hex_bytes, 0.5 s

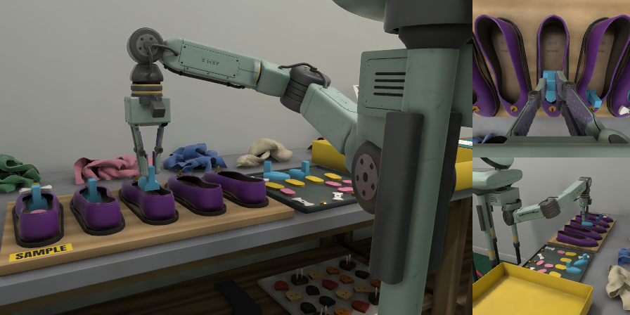R -183 187 788, 0 100 0, -88 0 -47, 15. Base. Camera 1131, 0 21 98, 100 -1 0

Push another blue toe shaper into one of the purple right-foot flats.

6AA814956800800800EC4800800800
